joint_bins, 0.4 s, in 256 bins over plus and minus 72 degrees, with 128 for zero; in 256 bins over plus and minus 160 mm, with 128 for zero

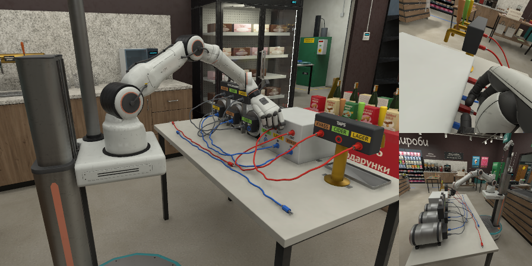R joints -26 56 64 156 -78 -20, 802 179 940, 33 3 -94, 10 -100 0, 5, tips 22 52 154, 25 91 156, 9 64 89, -15 61 79, -31 60 72. Torso joints 591. Base. Camera 44 -959 1362, 28 91 -32, 95 -30 -1

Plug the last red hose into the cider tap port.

128 125 131 128 128 128 19 129 123 128 128 126 128 128 127 135 129 126 135 127 126 133 128 128 128 128
